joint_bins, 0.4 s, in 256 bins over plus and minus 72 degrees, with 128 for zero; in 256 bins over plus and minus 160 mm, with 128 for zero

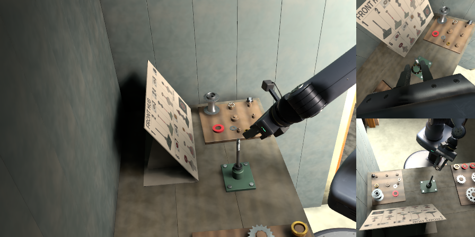R joints -51 11 117 -56 37 -89, 387 229 1023, 66 2 -75, 3 -100 0, 28. Torso joints 502. Camera -61 926 1727, 58 -54 -62, -73 -68 -9

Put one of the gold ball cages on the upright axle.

128 129 129 126 127 130 58 128
